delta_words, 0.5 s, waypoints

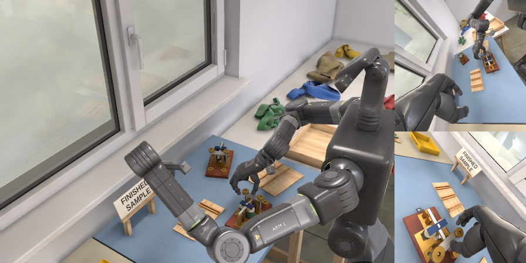R 141 1068 1233, 1 100 0, -99 1 15, 39, tips 17 18 124, 23 70 126, 6 74 125, -10 41 63, -22 40 57. L -115 823 953, 0 100 1, -25 1 -97, 17, tips 15 -24 124, 15 -69 126, 7 -43 74, -10 -40 66, -21 -40 59. Base. Camera 1167, -2 54 84, 100 4 0

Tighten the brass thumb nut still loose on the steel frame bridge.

R down 1 away 1 ccw 20 tipleft 1 close 19t498510501i501489500m500490501r500500503l501499502 L away 1 tipaway 0 open 1t500500500i500500500m500500499r500500500l500500500 B500500500
